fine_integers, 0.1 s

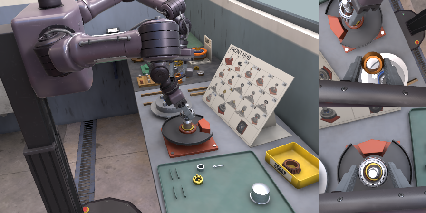R 463 -113 132, 48 -2 -88, -4 -100 0, 60. L 466 38 210, -18 -29 -94, -85 53 0, 42. Base. Camera 199 -1010 705, 15 85 -50, 98 -21 -7
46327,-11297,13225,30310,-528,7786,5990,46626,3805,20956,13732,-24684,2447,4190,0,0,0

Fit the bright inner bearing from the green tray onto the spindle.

46272,-11384,11104,30393,-548,7651,4857,46561,3788,21013,13735,-24694,2458,3386,-4,6,0
